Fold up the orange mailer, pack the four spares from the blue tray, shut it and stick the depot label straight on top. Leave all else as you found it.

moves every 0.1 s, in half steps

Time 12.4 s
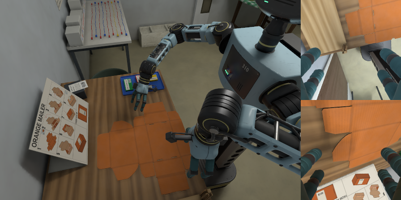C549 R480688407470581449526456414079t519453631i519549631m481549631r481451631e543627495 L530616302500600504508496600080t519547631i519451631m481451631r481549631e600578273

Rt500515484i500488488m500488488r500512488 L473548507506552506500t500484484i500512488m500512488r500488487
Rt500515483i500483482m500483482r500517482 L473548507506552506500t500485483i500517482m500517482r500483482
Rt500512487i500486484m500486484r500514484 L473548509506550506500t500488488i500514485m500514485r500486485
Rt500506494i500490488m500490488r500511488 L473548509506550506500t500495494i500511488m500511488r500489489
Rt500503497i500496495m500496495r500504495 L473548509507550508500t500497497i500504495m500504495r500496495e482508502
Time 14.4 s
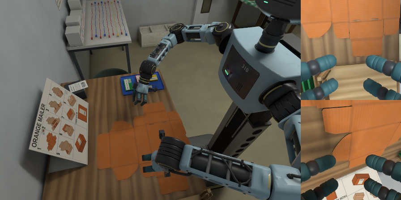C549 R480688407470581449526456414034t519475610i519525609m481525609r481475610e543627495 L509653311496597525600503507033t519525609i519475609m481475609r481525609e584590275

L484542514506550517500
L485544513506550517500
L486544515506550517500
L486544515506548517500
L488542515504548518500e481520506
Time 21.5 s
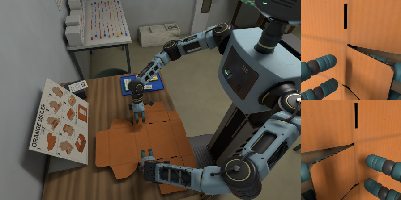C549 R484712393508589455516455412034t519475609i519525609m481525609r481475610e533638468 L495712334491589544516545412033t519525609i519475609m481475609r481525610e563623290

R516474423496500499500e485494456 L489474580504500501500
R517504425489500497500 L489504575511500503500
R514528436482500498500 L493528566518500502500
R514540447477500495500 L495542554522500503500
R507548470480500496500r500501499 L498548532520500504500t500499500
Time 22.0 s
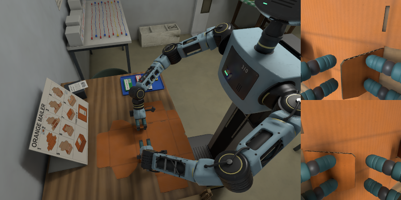C549 R487712380510586449515448416034t519475609i519525609m481525609r481474610e532640461 L493712347491586551516552416034t519525609i519475609m481475609r481525609e560626296

R506538485485500499500r500501499 L500538519514500504500
R504522492
R501490502501500502500 L502492499501500502500t500501501
R501462515507500502500t500499501 L504460486494500500500
R497436535516500503500 L508434466485500499500e499438466
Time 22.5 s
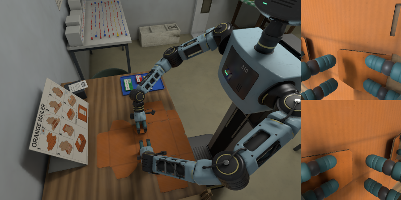C549 R487715379510583445515444418033t519476609i519525609m481525609r481476609e533643459 L493715349490583555515556418033t519525610i519475609m481475609r481525609e561629297

R498420556520500504500t500499501r500499501 L516420446480500496500t500501500e503420459
R513420576520500504500 L537420435480500496500e521418444
R536428587515500501500 L563428430484500497500
R565452592 L593452437
R589474590 L615474447
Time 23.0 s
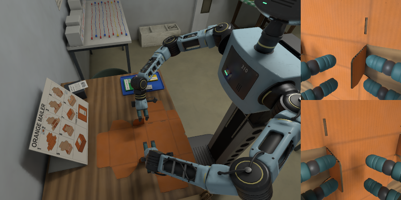C549 R490701392508589455516454413034t519475610i519525609m481525609r481475609e533634476 L500701337491589545516546413034t519525610i519475609m481475609r481525609e567615284

R606494583e550478606 L628494461
R616506575 L635506469
R622512567 L637512479e588488449
R624518562 L637518488
R626528555 L637528494
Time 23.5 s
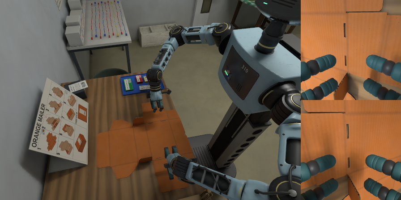C549 R511702407507589455516455412034t519475610i519525609m481525609r481475610e544630495 L526702331491589544516545412034t519525610i519475609m481475609r481525609e585611272

R624540549 L633538500e585514471
R615552540 L621552504e576530481
R597562533 L601562504
R566562522 L569562504
R537558511 L539556502
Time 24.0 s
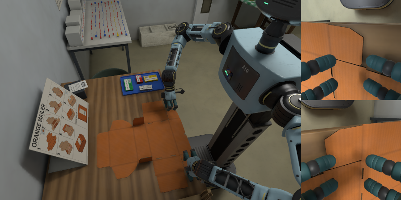C549 R532712415508589455516455412034t519475610i519525609m481525609r481475610e554630504 L548712331491589545516545412034t519525610i519475609m481475609r481525609e599615268

R518552502 L516550503
R508546497 L506544504
R505532496 L502532506
hold
Rt500498501
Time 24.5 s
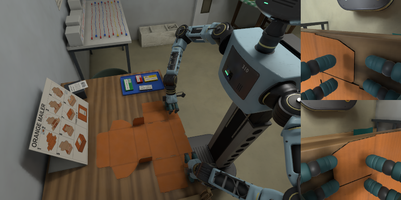C549 R534719415508589456516455412032t519477608i519525609m481525609r481477608e554633502 L549719331491589544516545412033t519524608i519475609m481475609r481524608e596618270

Rt500497502
Rr500497503 Lr500502502
Rt500496503r500496503 Lt500502502
R502506499t500495503r500496504 L501504504t500503503r500503503
R501496502t500495504r500495504 L498492507502500499500
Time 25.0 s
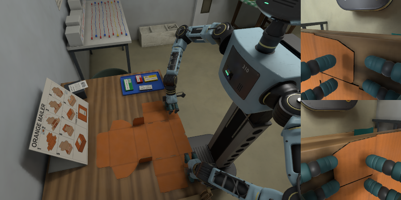C549 R534719415508589456516455412031t519477608i519525609m481525609r481477607e554634502 L549719331492590544516545412033t519524608i519475609m481475609r481523608e596619270

R500486506t500494504r500495505 L497482509r500504503
R499488509498502501500t500494504r500494504 L496486512t500503503
R498496513r500495503 L497494511
R499508511t500499500r500498501 L499506509t500499499r500499499
R500516506t500502498r500502498 L502516506
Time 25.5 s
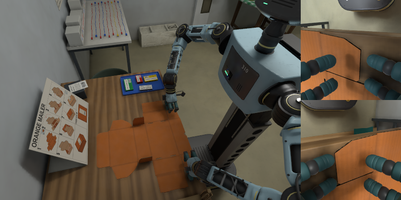C549 R533718416508589455516455412036t519473611i519525609m481525609r481473611e555633503 L548719333492589544516545412035t519526611i519475609m481475609r481526610e595619270

R501516502t500501499i500498499m500498499r500502499
Rt500505498i500492496m500492496r500508497 Li500501500m500501500r500499500
Rt500507497i500488494m500488494r500511495 L501508502t500498499i500504498m500504498r500497499
Rt500504498i500493497m500493497r500507497 Lt500499500
Rt500495502i500506503m500506503r500494502 Li500502499m500502499r500499500
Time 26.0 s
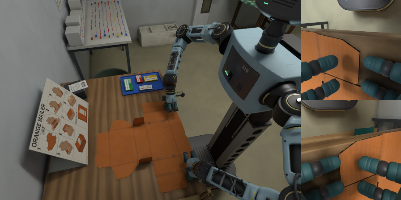C549 R533720417508589455516455412019t519481607i519516605m481516605r481484606e554633503 L548720333492589544516545412028t519522607i519478608m481478608r481521607e594619270

Rt500493503 Lr500501501
Rt500492503 Lt500502502i500499501m500499501r500502502
Rt500493503r500495502 Li500498501m500498501
R501502502t500493503r500495502 L502502506r500503502
R501500491 L499500515t500503502
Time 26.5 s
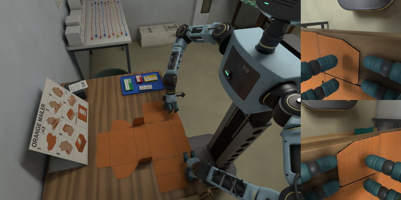C549 R533720416508589456516455412032t519476608i519524609m481524609r481477608e554633502 L548720333492589544516545412029t519522608i519477609m481477609r481522608e594619270

R503496478t500493503r500495502 L496496527
R502486476t500494503r500495502 L496484527
R504474480t500494503r500496502 L496472520
R502462482 L499462515t500499500i500502500m500502500r500499500
R504458482t500498501i500499500m500499500r500499500 L499458517
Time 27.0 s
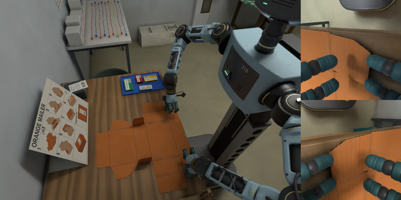C549 R533716414508590456516455412037t519471613i519525609m481525609r481472612e554633502 L547716336492590544516545412033t519526610i519477609m481477609r481526610e594619270

R507456477t500505497i500495498m500495498r500507496 L499458523t500496498i500503499m500503499r500495498
R508460474e487490494 L497460528
R508466468 L496466533t500497499i500501500m500501500r500496499
R507474470 L497474528
R503492495 L501494504r500498500
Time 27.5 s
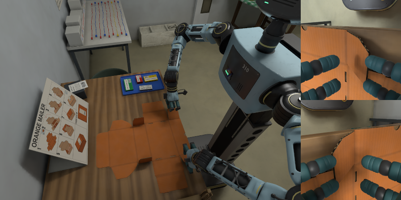C549 R534708410508590456516456412028t519476608i519520607m481520607r481476608e552631502 L547708339492590543516544412029t519524608i519479608m481479608r481524608e595616269

R498512524t500503499r500504499 L507512477t500500501i500497501m500497501r500500501
R494536538t500503499r500505499 L508536461t500501501
R494550540r500502499 L510550461
R498554526t500497502i500505502m500505502r500496502 L509554476i500498500m500498500r500501500e489510504
R503550509 L504550494i500498500r500501500
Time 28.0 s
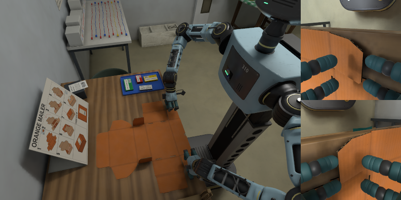C549 R533716416508589455516454412028t519477609i519522608m481522608r481478608e554631504 L548716334492589545516546412032t519524609i519476609m481476609r481524609e596617269

R505534484 L499532517
R507514464t500499500 L495512535m500499500
R511486450 L491486549
R513462443r500499500 L492462558
R514444441 L491446562
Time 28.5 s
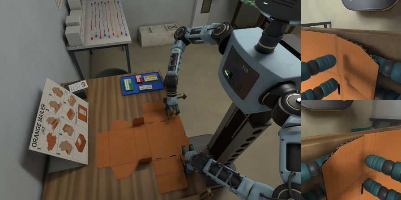C549 R534715408508589455516455412033t519475609i519525609m481525609r481475610e552635500 L547715341492589545516545412033t519525609i519475609m481475609r481525609e591619271

R512440437 L491440566
R514454430498498501500 L489454573503500501500
R514474422496498499500 L488474578504500501500
R514504423487500498500 L490504577513500502500e452520527
R512528437482500498500 L492530564518500502500
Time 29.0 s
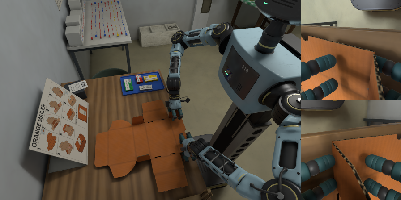C549 R536710395508588453515453413034t519474610i519525609m481525609r481473611e547638493 L544710354492588547517548414035t519526610i519475609m481475609r481528612e584620274

R511544452478500497500 L496544550521500506500r500498499
R513542458478498497500r500504497 L495544542521502506500r500495496
R514532459480498496500t500505496r500506495 L496536539516502505500r500492493
R503498501500500500500r500508493 L503498501500500500500t500495495r500491492
Rt500507493r500509492 Lt500494494r500490490
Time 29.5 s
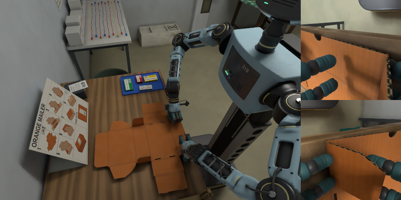C549 R536715395509585449515448416036t519472612i519525609m481525609r481472612e549641492 L544715356490584554517554418037t519528612i519475609m481475609r481531614e583623275

Rt500507493r500509491 Lt500493494r500489489
Rt500505495r500507493 Lt500494494r500489489
Lr500489488
Lt500493493r500488487
Rt500502499r500504497
R503498497r500503497 L501500502t500493493r500488486
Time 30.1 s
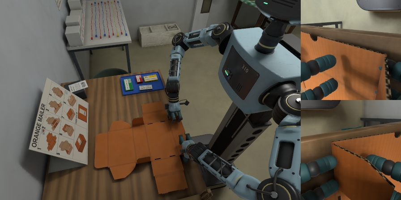C549 R536715395509586450514449415032t519477608i519525609m481525609r481476608e548641493 L544714355490585552517553417036t519527611i519475609m481475609r481529613e584622275

R499500511t500501500r500503498 L502504487498502501500t500493492r500487485
R496500527500498500500 L502506470496504501500t500492492r500487484
R493504542504498501500t500500501r500502499 L506508454492504501500
R493504553507498502500r500500501 L509508444489502499500
R493506559511498503500t500499501r500499502 L512508441487500498500t500500499r500497497
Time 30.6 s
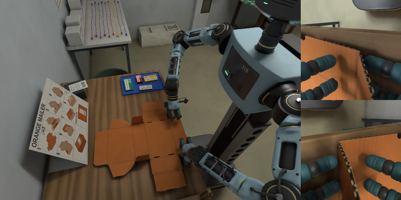C549 R535715400509587451515450415031t519477608i519525609m481525609r481478606e550638496 L545715349491586550515550415031t519522607i519475609m481475609r481520604e586621273

R492506558511500503500t500498501r500497503 L513506443489500497500t500502501r500501502
R495504542 L509504459491500499500t500503502r500504504
Lt500502502r500505505
Lr500504504
hold
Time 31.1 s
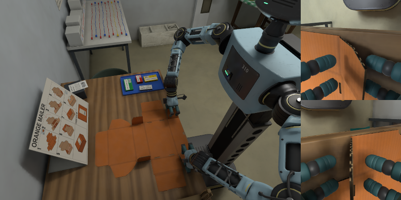C549 R534716408508589455516454412033t519475609i519525609m481525609r481475609e551636499 L546716342492589545516546413034t519525609i519475609m481475609r481524608e590619272

hold
R500496500 L501498502
R497482497500498500500 L497488509
R494468494 L492478520500498500500
R494462487 L491468528
